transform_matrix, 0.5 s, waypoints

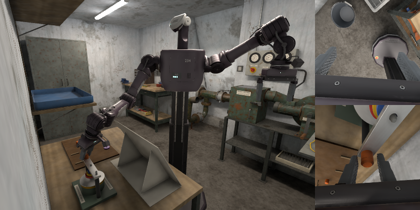R 556 -465 968, -11 -41 -90, 97 -26 0, 34. L 500 376 1266, 0 0 -100, 0 -100 0, 110. Base. Camera 1223 -33 1410, -96 -11 -25, -12 99 0
right matrix: 0.235 0.966 -0.111 0.556 0.873 -0.260 -0.413 -0.465 -0.427 0.000 -0.904 0.968; gripper: 0.034
left matrix: 1.000 0.000 -0.002 0.500 0.000 -1.000 -0.002 0.376 -0.002 0.002 -1.000 1.266; gripper: 0.110
base: 0.000 0.000 0.000

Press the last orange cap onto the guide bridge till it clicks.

right matrix: 0.147 0.987 -0.069 0.554 0.892 -0.163 -0.422 -0.452 -0.428 0.000 -0.904 1.016; gripper: 0.040
left matrix: 1.000 0.000 -0.001 0.500 0.000 -1.000 -0.002 0.376 -0.001 0.002 -1.000 1.266
